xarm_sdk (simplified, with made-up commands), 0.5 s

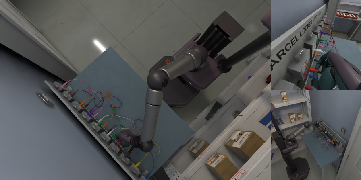R 720 62 199, 49 8 -87, -3 -99 -10, 1, tips 17 35 106, 18 57 108, 7 45 63, -10 43 56, -22 42 51. Base. Camera 570 37 1497, -10 -11 -99, -74 68 0
arm.set_servo_cartesian([719.8, 62.3, 199.2, -173.1, -28.9, -5.2])
arm.set_gripper_position(11)
arm.move_thumb(17.1, 34.5, 105.8)
arm.move_index(18.5, 56.7, 107.8)
arm.move_middle(6.8, 44.8, 62.7)
arm.move_ring(-10.2, 43.2, 56.0)
arm.move_little(-21.8, 41.8, 51.0)
base.move(0.0, 0.0, 0.0)

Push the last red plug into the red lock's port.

arm.set_servo_cartesian([723.0, 62.5, 199.2, -173.1, -29.0, -5.2])
arm.set_gripper_position(0)
arm.move_thumb(19.3, 45.7, 100.9)
arm.move_index(21.3, 45.7, 101.9)
arm.move_middle(6.8, 44.8, 62.6)
arm.move_ring(-10.7, 43.7, 55.3)
arm.move_little(-21.3, 41.1, 51.0)
